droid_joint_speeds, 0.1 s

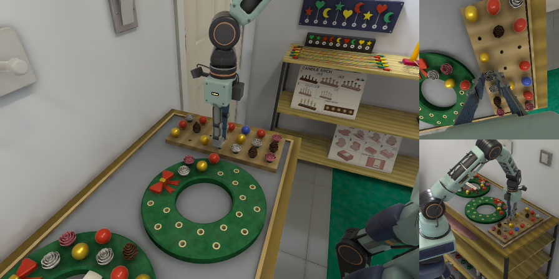R joints 1 46 24 99 -27 40 19, 521 145 66, 0 0 -100, 31 -95 0, 27. Torso joints 424. Base. Camera 173 592 471, 53 -61 -59, -75 -66 1

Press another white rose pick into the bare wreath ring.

[-0.03, -0.33, 0.12, 0.08, 0.16, 0.24, 0.03, 0.88, 0.000, 0.000, 0.000, 0.00]
